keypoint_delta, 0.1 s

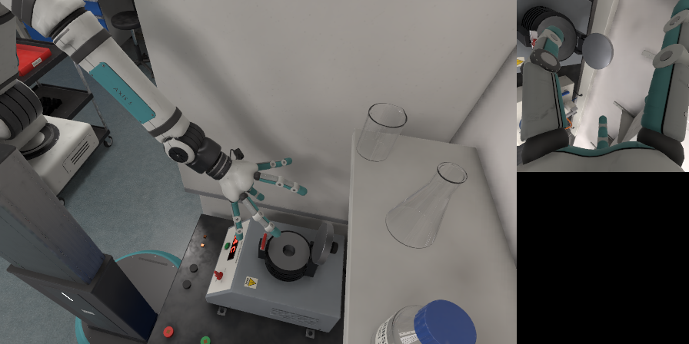R 50 601 414, 77 62 -17, 36 -64 -69, 158, tips 0 -90 146, 111 -36 131, 53 73 147, -53 72 147, -111 -36 131. Camera 1856, 2 76 65, 100 -2 0

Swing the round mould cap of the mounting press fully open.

done
